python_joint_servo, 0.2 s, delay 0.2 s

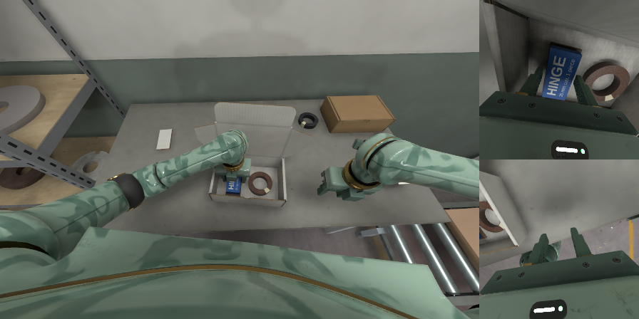R joints 67 64 -84 139 96 -104 108, 319 -240 129, 6 -1 -100, -1 -100 1, 44. L joints 40 16 -61 104 85 -130 114, 375 52 33, 0 -1 -100, 1 -100 1, 61. Torso joints 344. Base. Head 6 59. Camera 131 7 585, 51 5 -86, 10 -99 0
right.servo_j([1.176, 1.112, -1.459, 2.419, 1.675, -1.815, 1.889])
right.gripper.move(0.044)
left.servo_j([0.692, 0.287, -1.070, 1.807, 1.482, -2.274, 1.982])
left.gripper.move(0.061)
torso.move(0.344)
base.move(0.000, 0.000, 0.000)
head.move(0.101, 1.030)

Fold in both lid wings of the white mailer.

left.servo_j([0.722, 0.297, -1.075, 1.841, 1.549, -2.320, 2.037])
head.move(0.104, 1.028)
